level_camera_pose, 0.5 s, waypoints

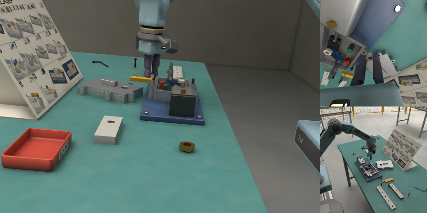R -12 221 952, 0 100 0, -68 0 -73, 16. Base. Camera 317, 3 31 95, 100 -8 0
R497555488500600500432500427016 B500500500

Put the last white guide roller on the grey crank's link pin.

R510556510500600500413500452007
